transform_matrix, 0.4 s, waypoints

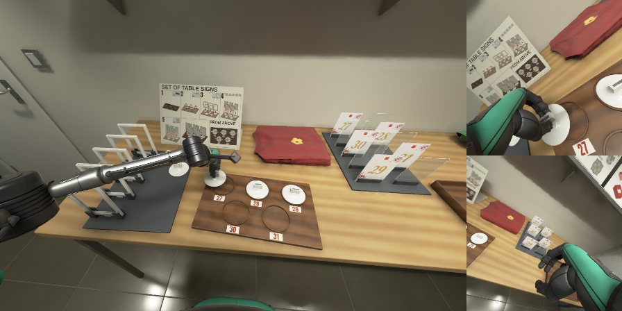R 239 -471 454, 1 0 -100, 98 -21 1, 22, tips 15 28 124, 24 65 125, 6 65 125, -10 40 66, -21 39 59. L 510 110 88, 0 1 -100, -100 5 0, 8, tips 16 -35 125, 24 -59 125, 7 -58 126, -10 -42 56, -22 -42 51. Base. Head 4 41. Camera 98 7 566, 73 6 -68, 8 -100 0
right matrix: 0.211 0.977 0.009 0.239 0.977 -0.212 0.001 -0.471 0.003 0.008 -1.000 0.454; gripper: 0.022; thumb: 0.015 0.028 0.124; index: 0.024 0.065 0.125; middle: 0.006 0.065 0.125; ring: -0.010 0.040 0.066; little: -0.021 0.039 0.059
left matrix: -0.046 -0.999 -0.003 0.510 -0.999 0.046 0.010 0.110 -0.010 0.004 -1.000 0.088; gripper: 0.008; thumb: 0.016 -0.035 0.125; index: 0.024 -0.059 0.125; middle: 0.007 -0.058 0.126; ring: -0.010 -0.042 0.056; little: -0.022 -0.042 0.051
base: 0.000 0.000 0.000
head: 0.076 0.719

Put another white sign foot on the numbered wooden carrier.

right matrix: 0.212 0.977 0.009 0.239 0.977 -0.212 0.002 -0.471 0.003 0.008 -1.000 0.454; index: 0.024 0.065 0.126; middle: 0.006 0.066 0.125
left matrix: -0.086 -0.996 0.000 0.510 -0.996 0.086 0.005 0.091 -0.005 0.001 -1.000 0.063; gripper: 0.000; thumb: 0.017 -0.053 0.118; index: 0.023 -0.050 0.122; middle: 0.006 -0.048 0.121; little: -0.021 -0.041 0.051
